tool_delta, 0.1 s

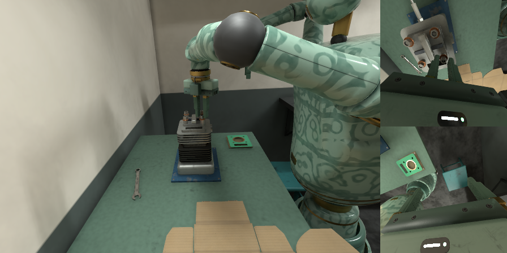R 288 161 1054, 0 100 0, 19 0 98, 110. L 29 230 671, 0 100 0, 84 0 -54, 21. Base. Camera 458, -2 38 92, 100 6 0

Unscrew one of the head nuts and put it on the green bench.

R500500500 L501500500500500522500 B500500500
